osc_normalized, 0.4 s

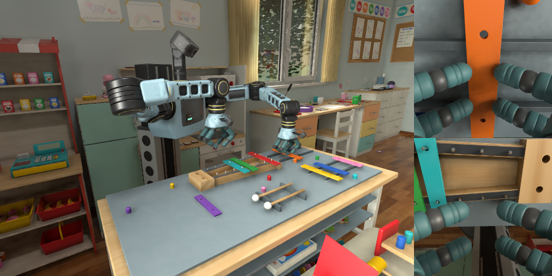R 343 -201 126, -1 -1 -100, -51 -86 1, 21, tips 19 -18 109, 19 19 109, -19 19 109, -19 -18 109. L 534 134 15, 0 -1 -100, -50 -86 1, 16, tips 19 16 109, 19 -16 109, -19 -17 109, -19 16 109. Base. Camera 701 -904 390, -48 84 -27, 87 49 -4

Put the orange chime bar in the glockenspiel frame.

[0.000, 0.000, 0.000, 0.000, 0.000, 0.000, 0.63, 0.000, 0.000, 0.000, 0.000, 0.000, 0.000, 0.000, 0.000, 0.000, 0.000, 0.000, 0.000, 0.001, 0.002, 0.053, 0.006, -0.002, 0.000, 1.00, 0.000, -0.020, -0.013, 0.000, 0.039, -0.026, 0.000, 0.040, -0.027, 0.000, -0.038, -0.025, 0.000, 0.000, 0.000]
